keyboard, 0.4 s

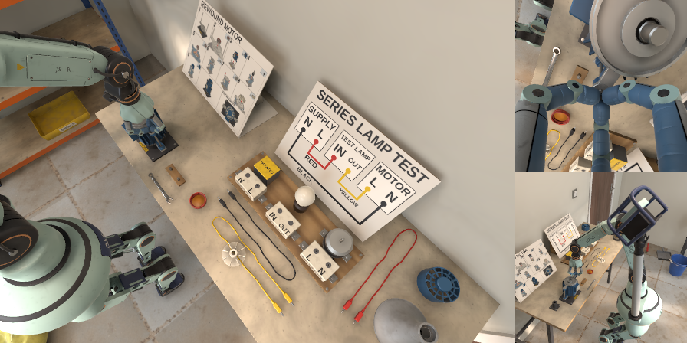R -335 707 480, 1 100 0, 78 0 63, 4, tips 0 -10 133, 9 5 133, -9 5 133. Base. Camera 865, 0 90 43, 100 0 0

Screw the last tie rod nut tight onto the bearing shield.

> f1 e47 x4
